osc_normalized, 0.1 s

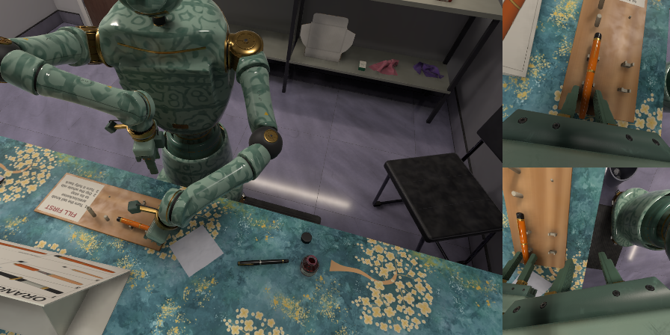R 432 -6 873, 0 0 -100, -99 -14 0, 46. L 603 14 787, -13 -49 -86, -97 25 0, 28. Base. Camera 969 280 1563, -62 0 -79, -4 100 3

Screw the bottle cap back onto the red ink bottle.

[0.000, 0.000, 0.000, 0.000, 0.000, 0.000, 0.16, 0.000, -0.004, 0.039, 0.000, 0.000, 0.000, 0.49, 0.000, 0.000, 0.000]
